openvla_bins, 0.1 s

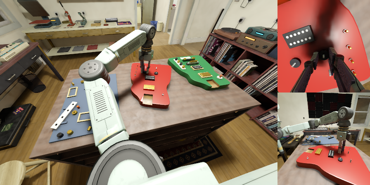R 47 -165 685, 0 67 75, -90 -33 30, 26. Base. Head -14 48. Camera 466, 0 -67 -74

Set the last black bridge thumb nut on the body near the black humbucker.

128 128 128 128 128 128 88 128 128 128 128 128
